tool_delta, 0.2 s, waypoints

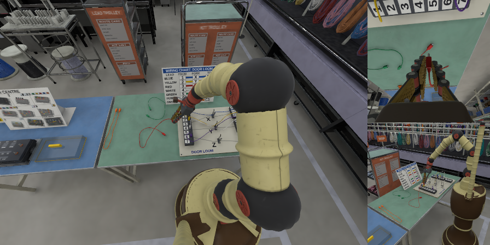R -54 708 475, -49 87 -3, 4 -1 -100, 12. Base. Head -13 57. Camera 896, 0 84 54, 100 0 0

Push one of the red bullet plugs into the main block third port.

R542483481504472504489 B500500500
